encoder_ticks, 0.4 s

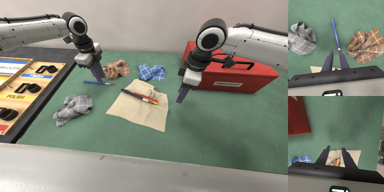R joints 90 36 -87 106 91 -93 -4, 431 -132 890, 0 1 -100, -96 27 1, 50. L joints 98 47 -103 85 96 -83 -59, 525 287 869, 0 0 -100, 99 -11 0, 23. Torso joints 309. Base. Head 6 54. Camera 142 7 1268, 58 6 -81, 10 -99 0
3068,2462,1061,3259,3083,995,2000,50,3164,2579,872,3017,3143,1106,1381,23,309,0,0,2048,2114,2667

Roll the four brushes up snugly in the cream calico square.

3068,2462,1061,3259,3083,995,2000,50,3178,2513,865,3088,3151,1115,1439,26,309,0,0,2048,2114,2667
